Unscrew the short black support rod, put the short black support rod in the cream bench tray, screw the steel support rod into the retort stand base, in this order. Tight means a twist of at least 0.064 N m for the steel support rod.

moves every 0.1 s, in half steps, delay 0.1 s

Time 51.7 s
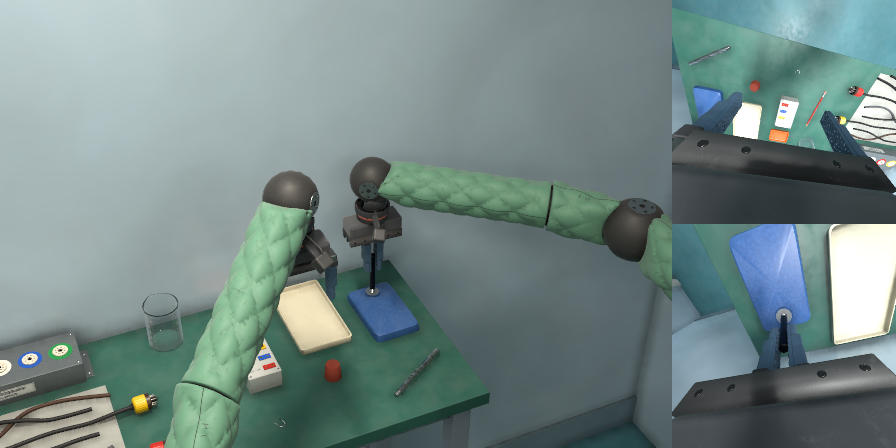C535 R512817661500600500410500456011e634770624 L477772579500600500407500462110e446770470

R502496497502386501500
R504496498500386500500e478510489
R504496498500388500500
R504496498502386501500
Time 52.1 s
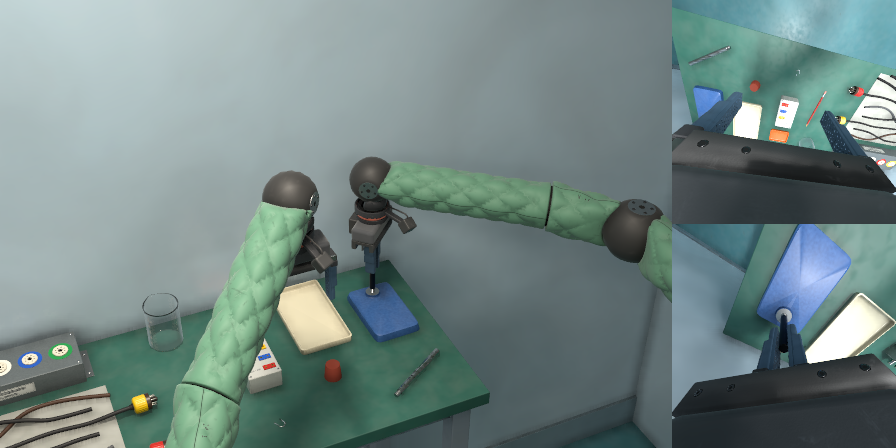C535 R512817661500600500470500404011e634769624 L477772579500600500407500462110e446771470

R504496498500386500500e477508488
R504496498500388500500
R502496497500386500500
R502496497500384500500e479508488
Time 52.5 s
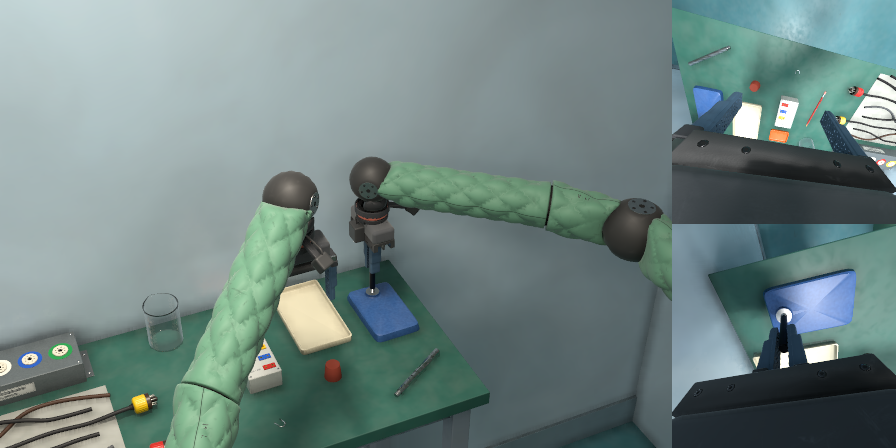C535 R512817661500600500549500413011e634769624 L477772579500600500407500462110e446771470

R502496497500384500500
R504496498500386500500
R504496498500388500500e481508489
R504496498500386500500
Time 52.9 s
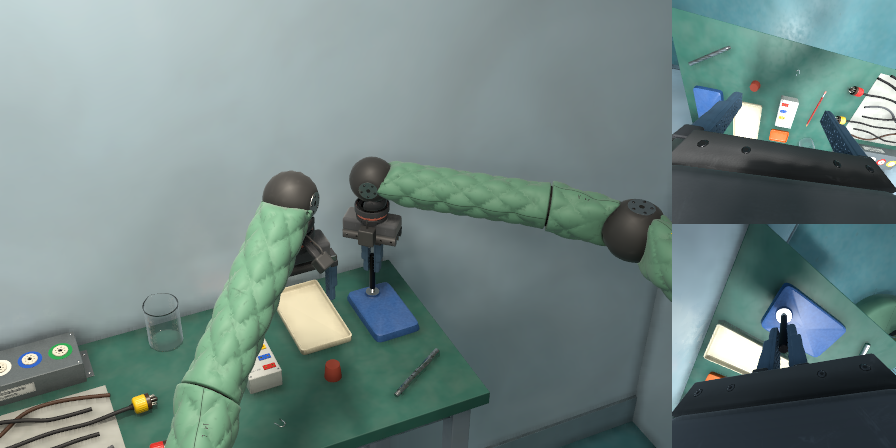C535 R512817661500600500597500476011e634770624 L477772579500600500407500462110e446771470

R502496497500388500500
R502496497500386500500e477510488
R502496497500388500500
R502496497500392500500
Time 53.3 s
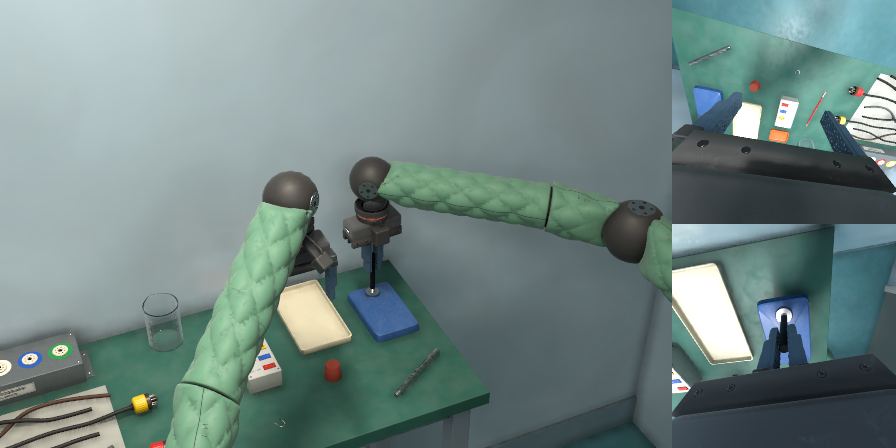C535 R512817661500600500584500554011e634770624 L477772579500600500407500462110e446771470

R504496498500432500500
R502496497499474502500
hold
hold
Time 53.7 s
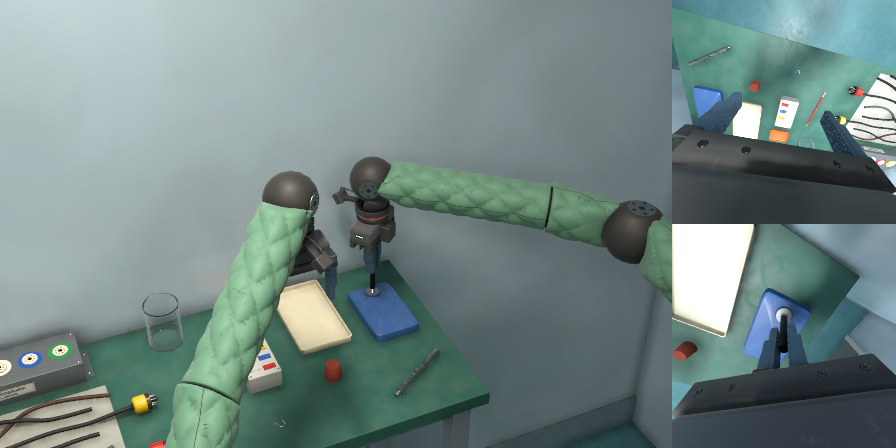C535 R512817661500600500547500588011e634771624 L477772579500600500407500462110e446771470

R502496497500502500510
R502496497500502500508
hold
hold
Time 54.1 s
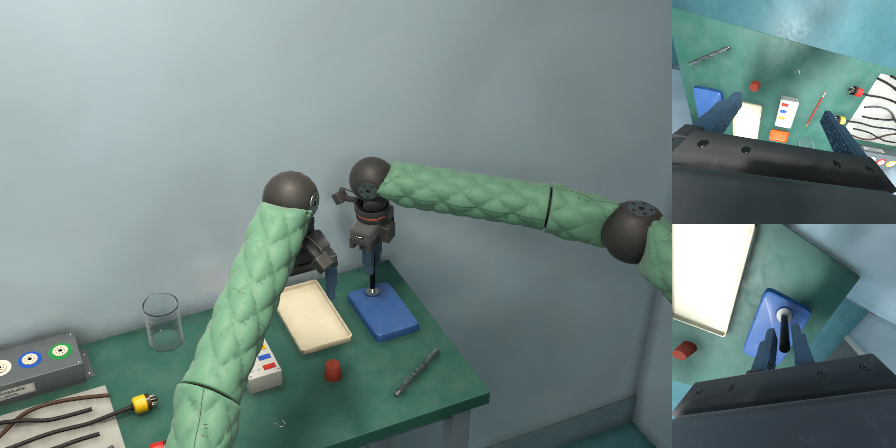C535 R512817661500600500547500588019e634770624 L477772579500600500407500462110e446771470

R504496501499506502500e483502490
R503496500499544502500e478500489
R503496500500586500500
R502498497500610500500
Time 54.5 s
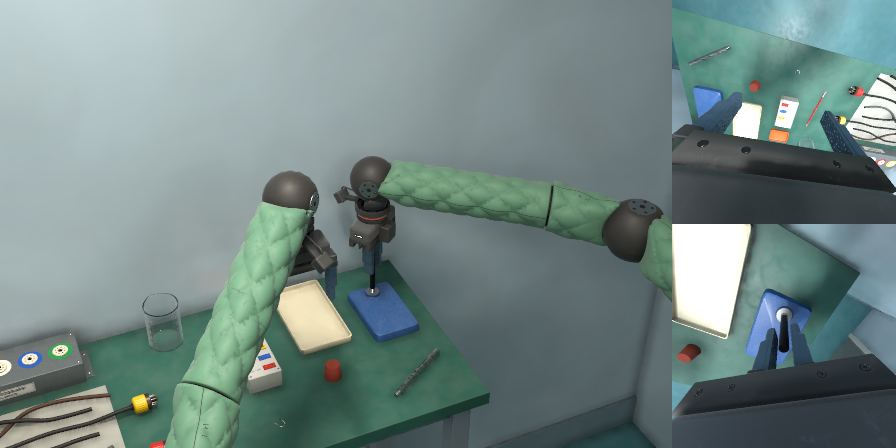C535 R512817661499600499557501582019e634769624 L477772579500600500407500462110e446771470

R504496498500614500500e480508490
R504496498500614500500
R503496500500614500500
R504500498500614500500e474508489
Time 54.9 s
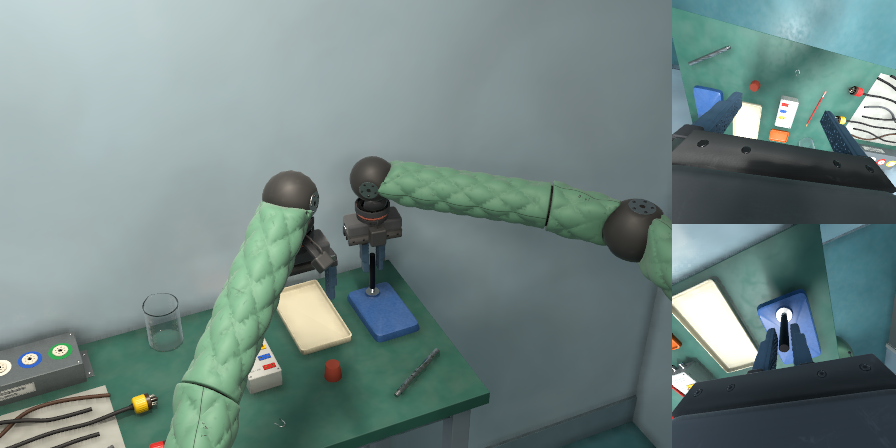C535 R512817661500600500599500516019e634769624 L477772579500600500407500462110e446770470

R503496500500612500500
R503494500500612500500
R504496498500614500500e478506489
R504498498500614500500
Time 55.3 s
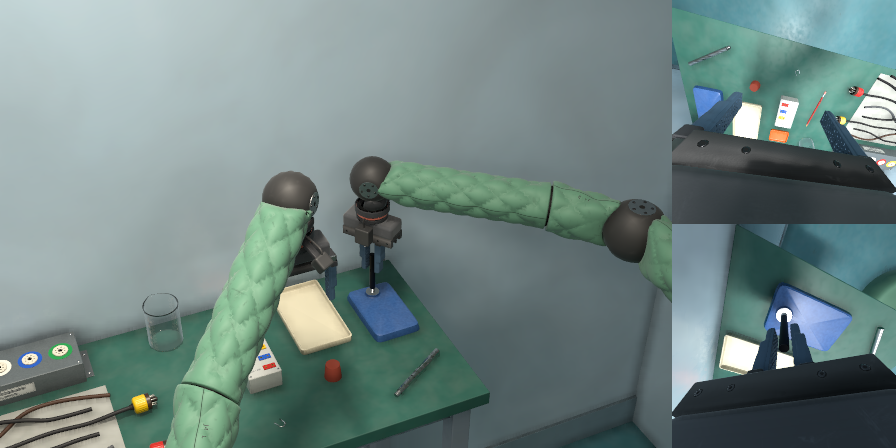C535 R512817661500600500580500440019e634770624 L477772579500600500407500462110e446771470

R504496498500614500500e481504489
R502498497499614502500
R501496498499614502500
R503498500500614500500e475508487
